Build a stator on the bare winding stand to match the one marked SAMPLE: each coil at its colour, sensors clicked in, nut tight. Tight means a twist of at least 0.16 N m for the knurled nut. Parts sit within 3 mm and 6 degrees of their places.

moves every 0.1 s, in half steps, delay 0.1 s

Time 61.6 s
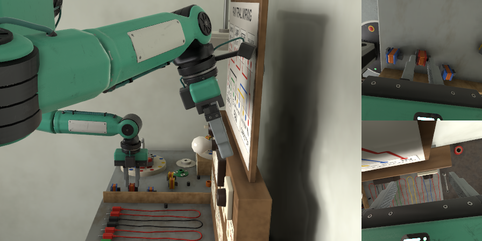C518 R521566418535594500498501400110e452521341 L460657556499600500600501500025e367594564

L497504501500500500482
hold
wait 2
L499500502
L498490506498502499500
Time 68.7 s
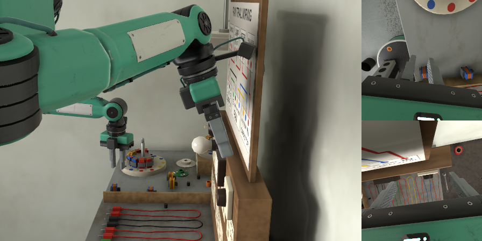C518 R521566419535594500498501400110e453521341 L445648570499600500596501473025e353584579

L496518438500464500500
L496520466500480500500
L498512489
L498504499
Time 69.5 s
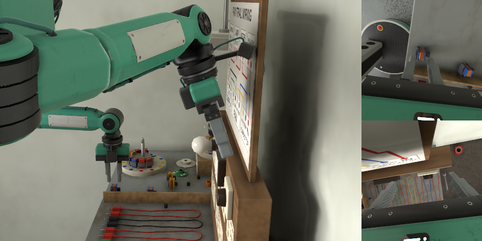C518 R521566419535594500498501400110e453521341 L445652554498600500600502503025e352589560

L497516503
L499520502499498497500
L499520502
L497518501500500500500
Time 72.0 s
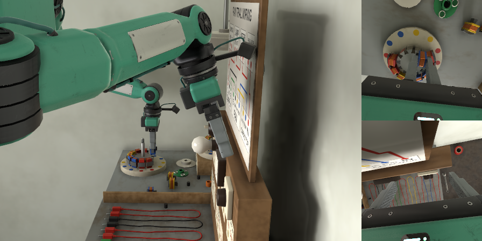C518 R522566419535594500498501400110e452521341 L476641612499600500489500401017e386561624

L475520555500550500500
L477518527503528499500
L486508508503512499500
L496500500
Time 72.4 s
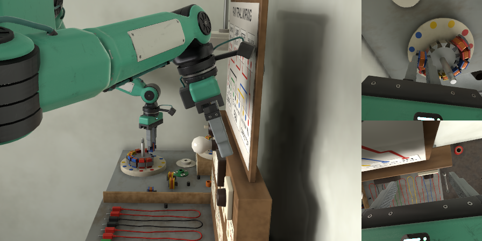C518 R521566419535594500498501400110e452521341 L472646626499600500450499413017e387553630

hold
hold
L497500497
L497502497498500499500
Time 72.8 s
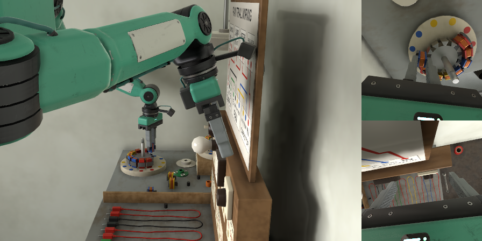C518 R521566419535594500498501400110e452521341 L472646626499600500449500414017e387553630

L497506497
L498508499
L498508499
L499508497
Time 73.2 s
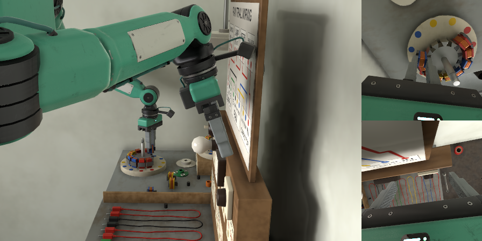C518 R521566419535594500498501400110e452521341 L472648626499600499449499414017e387554629

L499508497
L496508499
L499510497
L499510497
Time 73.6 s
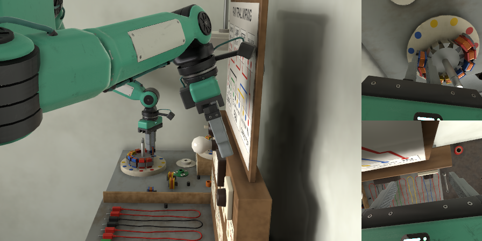C518 R521566419535594500498501400110e452521341 L472650626499600499449499414017e387555628

L498508499
L498506499
hold
hold
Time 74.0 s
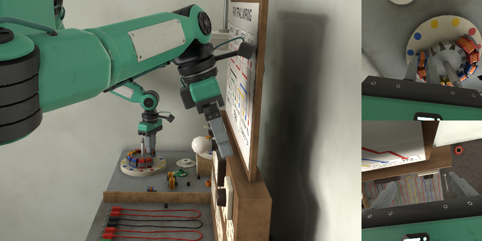C518 R521566419535594500498501400110e452521341 L472653626499600499449499414017e387557627

L499498497500500500510
L498498499500500500508
hold
hold
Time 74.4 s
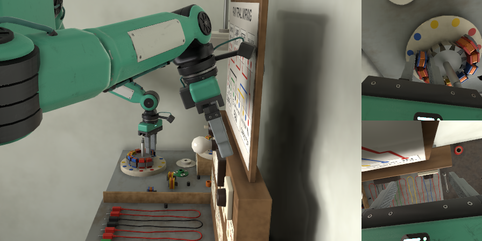C518 R521566419535594500498501400110e452521341 L472653626499600499449499414025e388557627

L499496497
L502488494500496500500
L505478487500488500500
L515476467500470500500
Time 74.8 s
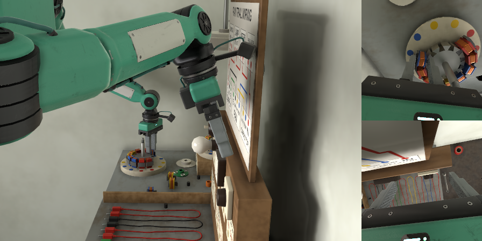C518 R521566419535594500498501400110e452521341 L473651625499600499451499413025e388557627

L525478441500450500500e507542471
L529486413500430500500
L527492390502412501500
L518496381502404501500
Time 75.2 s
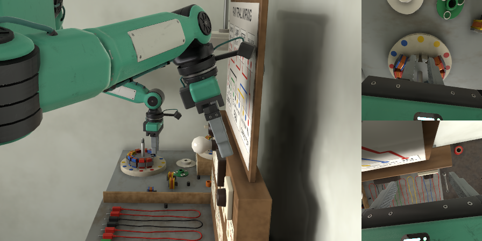C518 R521566419535594500498501400110e452521341 L478648610499600499493499400025e388564622

L511498378500402500500
L503498377500402500500
L496498378500402500500
L494498378500402500500
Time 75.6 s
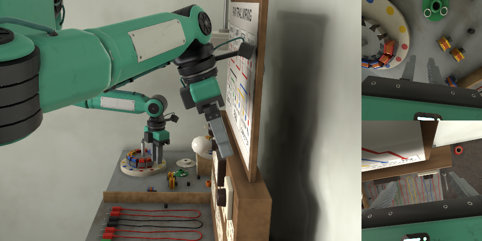C518 R521566419535594500498501400110e452521341 L480647583499600500563501422025e388582602

L491500379500402500500
L490504387500410500500
L489508401500420500500
L489516429500440500500
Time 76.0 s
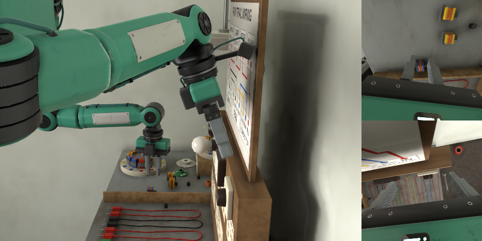C518 R521566418535594500498501400110e452521341 L479648557499600499598501482025e386596573

L491522456500462500500
L495516481500482500500
L498506495
hold
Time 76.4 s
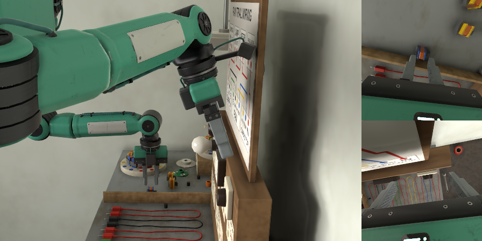C518 R521566418535594500498501400110e452521341 L477651548498600499600502507025e384599558

hold
hold
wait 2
L497500503
hold
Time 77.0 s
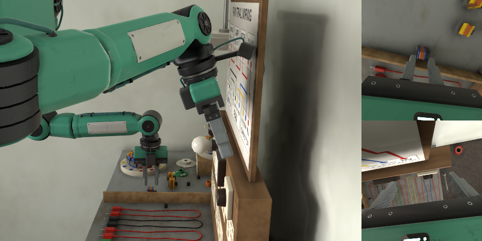C518 R521566418535594500498501400110e452521341 L477651548498600499600502507025e384599558

hold
L499508504
L499516504501502498500
L499520504
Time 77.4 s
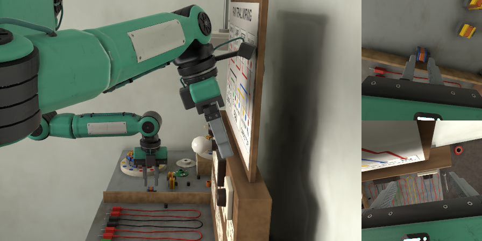C518 R521566418535594500498501400110e452521341 L477653549499600499600502507025e384599558

L497520501
L497518501
L497514501
L499508502
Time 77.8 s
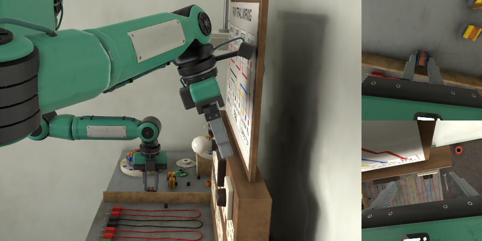C518 R521566418535594500498501400110e452521341 L477657549499600500600501506025e384599558

L497504501500500500482
hold
hold
L499502502
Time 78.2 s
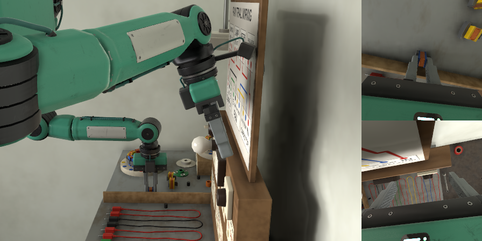C518 R521566418535594500498501400110e452521341 L477658549499600500600501506017e384599558

L499500502
L499488504500504500500
L499472513500512500500
L499448532500532500500
L497428552500554500500e508482591
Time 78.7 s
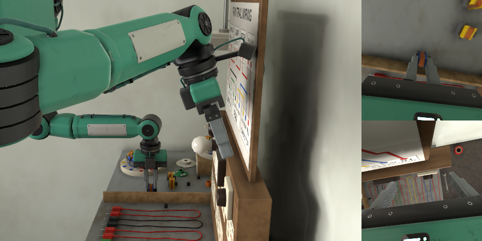C518 R521566418535594500498501400110e452521341 L477654551499600500600501498017e384599559

L495434573500578500500
L496452588500594500500
L497472595499602502500
L499490598499604502500
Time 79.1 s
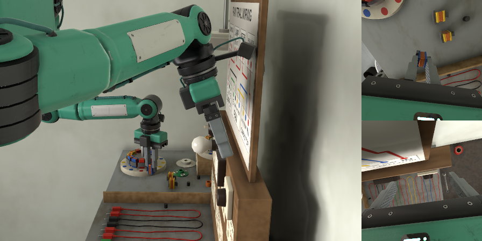C518 R521566419535594500498501400110e452521341 L477641568500600501580501440017e385592584

L499498598500604500500
L497498595500602500500
L497496595500604500500
L497496595500604500500
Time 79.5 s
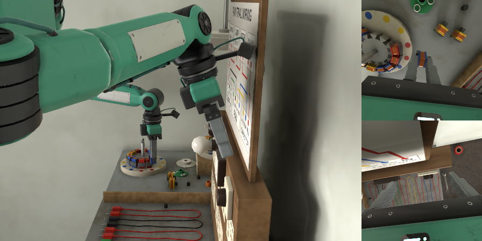C518 R521566419535594500498501400110e452521341 L477641589499600500514500401017e387575611

L497496595500604500500
L498498594500602500500
L498504587500596500500
L498510577500584500500
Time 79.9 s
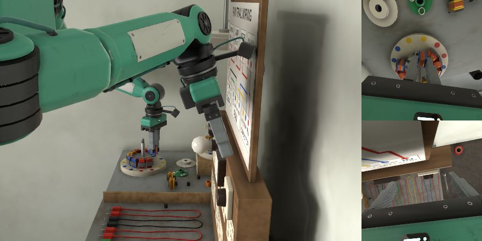C518 R521566419535594500498501400110e452521341 L477641610499600500440500420017e390556628

L498518555501562498500
L498522533503538499500
L497514514502518501500
hold
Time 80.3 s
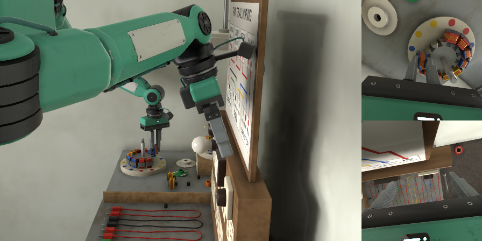C518 R521566419535594500498501400110e452521341 L477646621499600500413500451017e393549632

hold
hold
hold
L499496497
L498496495
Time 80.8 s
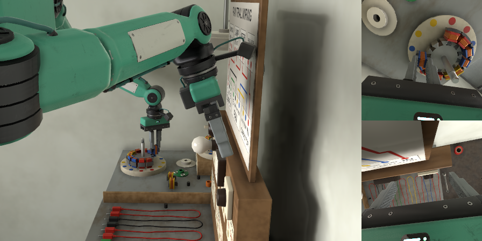C518 R521566419535594500498501400110e452521341 L477646621499600500413499451017e394550632

hold
hold
hold
L498500499
L497504501499500497500
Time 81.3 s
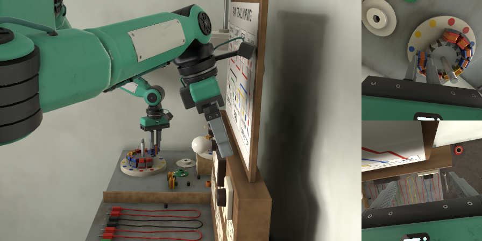C518 R521566419535594500498501400110e452521341 L477646621499600500413499451017e394550632

L497506501
L498506499
L498508499
L498508499
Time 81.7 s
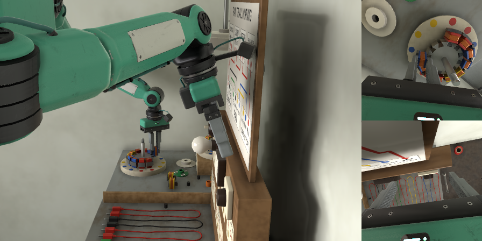C518 R521566419535594500498501400110e452521341 L477648621500600500413500451017e393550632

L499508497
L498508499
L498508499
L498508499
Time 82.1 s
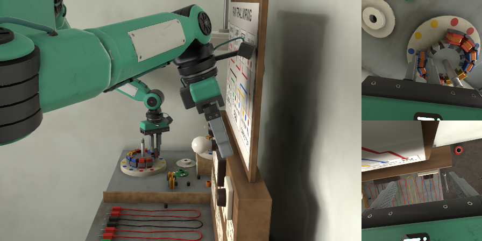C518 R521566419535594500498501400110e452521341 L477650621500600499413500451017e394552631

L498510499
L498506499
hold
L498498499
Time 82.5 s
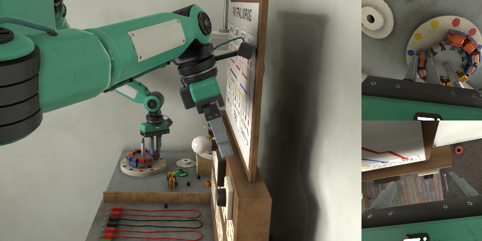C518 R521566419535594500498501400110e452521341 L477652621500600499413500451017e394554630

hold
L498498499502500501510
L498498499500500500508
hold
L500490496500502500500
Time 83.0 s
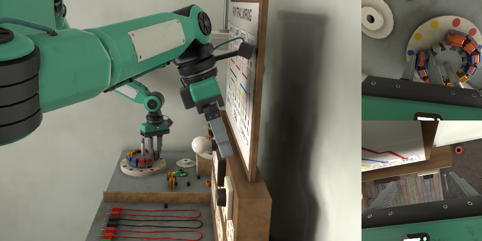C518 R521566419535594500498501400110e452521341 L477653621500600499413500451025e394554630

L502480488502504501500
L509480465500512500500
L521488435500520500500e515524484
L531496409500528500500
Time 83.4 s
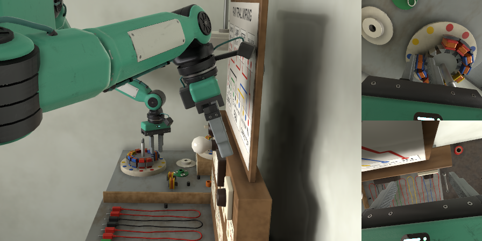C518 R521566419535594500498501400110e452521341 L479649616500600500410500457025e395553630

L538498390500536500500
L542496379500540500500
L541496377500540500500
L539498382500538500500
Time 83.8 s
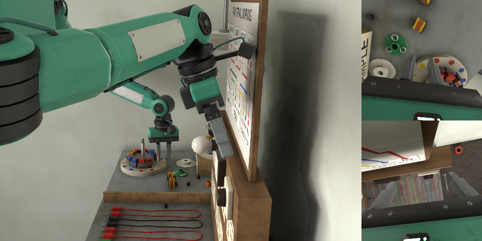C518 R521566419535594500498501400110e452521341 L488649591500600500401500484025e403562623

L537498394500534500500
L528502416500526500500
L517512444500518500500
L509512471
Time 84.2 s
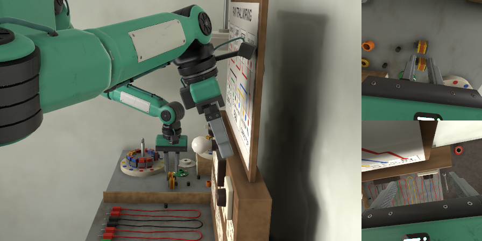C518 R521566419535594500498501400110e452521341 L496650570499600501400499507025e414571614

hold
hold
hold
hold
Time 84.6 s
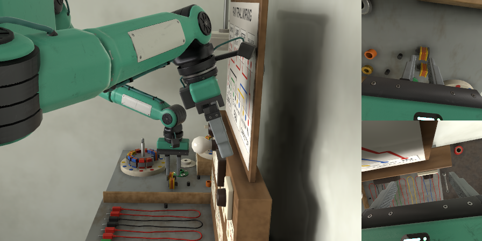C518 R521566419535594500498501400110e452521340 L497651568499600501400499509025e416573611

hold
L497500501
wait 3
L496506499
L494514498
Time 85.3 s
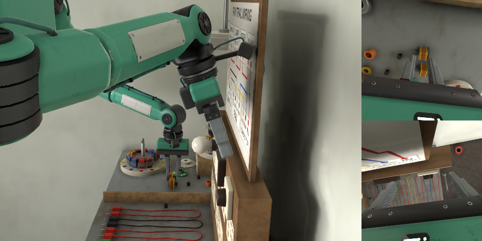C518 R521566419535594500498501400110e452521340 L496651568499600500400499509025e416573611

L494520498
L496522500
L497518501
L498514499
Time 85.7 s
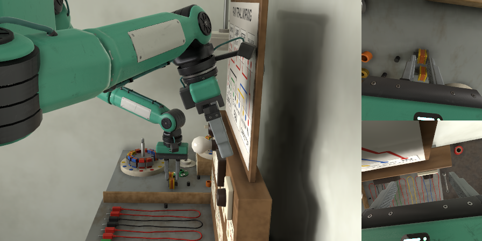C518 R521566419535594500498501400110e452521340 L496655568499600500400499509025e415574610

L498508499
L498502499501500498482
hold
L497502501
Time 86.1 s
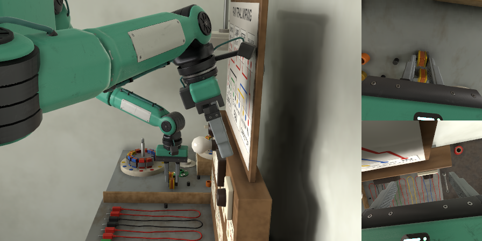C518 R521566419535594500498501400110e452521341 L496657568500600501400500509018e415575609

hold
L497500501
L497490501500498500500
L497474503500496500500
L494448510500482500500
L490430520500462500500e480488518
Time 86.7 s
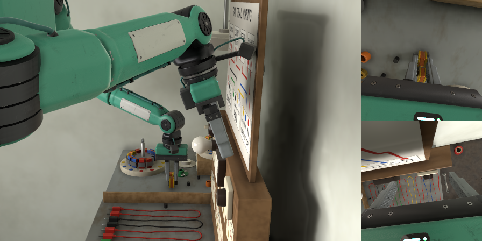C518 R522566419535594500498501400110e452521341 L496655568500600501400500507017e415574610

L483434532500438500500
L478450541499420502500
L476470546497408501500
L474488550500402500500
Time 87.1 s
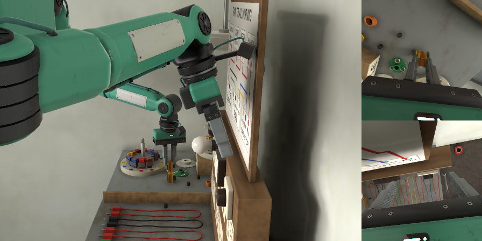C518 R521566419535594500498501400110e452521340 L492642575500600500407500464017e408572614

L474498550500402500500e453518484
L474498550500400500500e455524478
L474498550500400500500e458524475
L476498551502402501500
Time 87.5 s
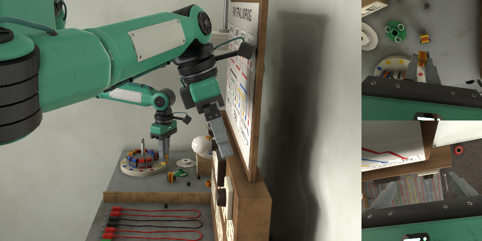C518 R521566419535594500498501400110e452521340 L487641586500600499458499409017e397575612

L476500551502402501500
L475500548500400500500
L475498548500400500500
L478500547500406500500
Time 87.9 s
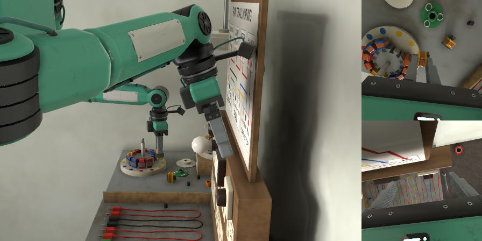C518 R521566419535594500498501400110e452521341 L481641597499600499533499406017e388580605

L480506540500420500500
L483514532502438501500
L488520519502462501500
L495522507500484500500
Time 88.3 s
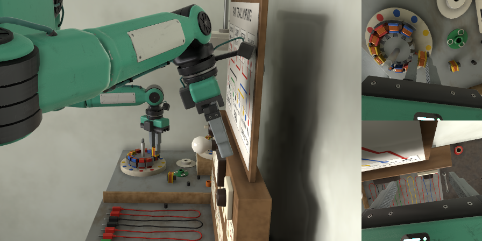C518 R521566419535594500498501400110e452521341 L477643606499600499581500442017e384586597

L499514502
hold
L498498499
hold
